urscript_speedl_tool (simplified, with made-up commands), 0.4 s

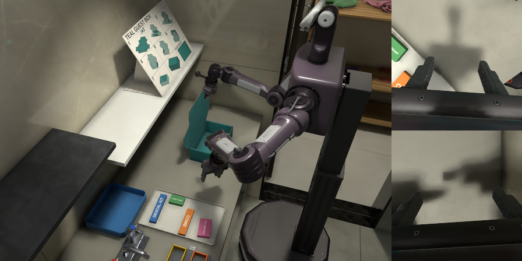R 29 1174 1596, -26 96 6, 35 3 94, 110. L 47 1173 1016, -18 97 15, 92 11 39, 68. Base. Camera 1276, -1 66 75, 100 2 0

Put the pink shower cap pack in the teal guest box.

right: speedl(in_tool([0.000, -0.001, 0.000, 0.00, 0.00, 0.00]), a=5)
right: rq_move(1)
left: speedl(in_tool([-0.202, -0.108, 0.005, -0.17, -0.18, 0.51]), a=5)
left: rq_move(96)
set_base([0.000, 0.000, 0.000])
